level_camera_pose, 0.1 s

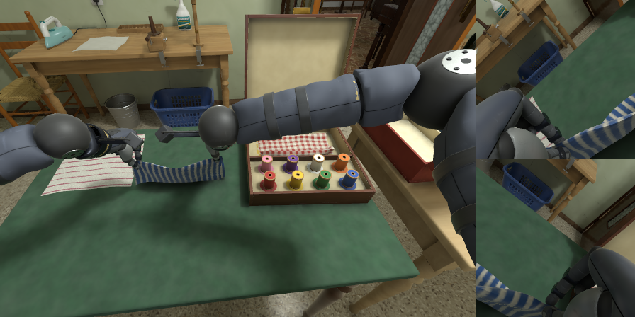R -57 412 419, -1 100 8, -9 -8 99, 0, tips 15 38 123, 17 53 124, 6 45 63, -11 43 56, -22 42 51. L -265 412 397, 0 100 8, -4 8 -100, 0, tips 15 -39 125, 17 -52 126, 6 -45 63, -10 -43 56, -22 -41 51. Base. Head 2 45. Camera 1319, 0 71 71, 100 0 0
R486603355499600508491492599000t500500500i500500500m500500500r500500500l500500500 L434603349500600508496508400000t500500500i500500500m500500500r500500500l500500500 B500500500 E500500

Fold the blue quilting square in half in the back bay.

R486608349499600507491493599000t501510497i501491496 L434608344500600507497507400000t501484494i502515494
